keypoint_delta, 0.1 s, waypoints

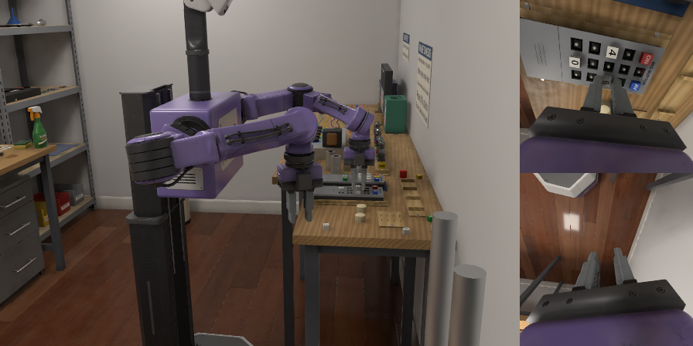R 79 447 1141, 0 100 0, 98 0 19, 28. L 299 532 1611, 0 100 0, 98 0 -18, 20. Base. Camera 589, -1 29 96, 100 3 0

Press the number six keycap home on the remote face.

R500500501497500499505500501 L500500500488500502512500498 B500500501
